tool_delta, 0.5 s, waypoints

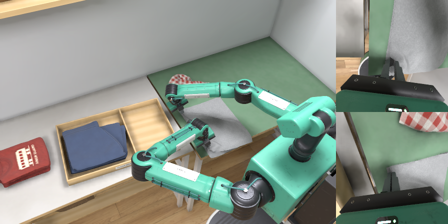R 114 1366 1157, 30 94 16, 84 -34 42, 2. L 242 1365 923, 31 94 15, 84 -34 42, 14. Base. Camera 2166, 2 76 64, 100 -3 0

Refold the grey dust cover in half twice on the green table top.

R500500500500500500498 L499491489501500500500 B500500500
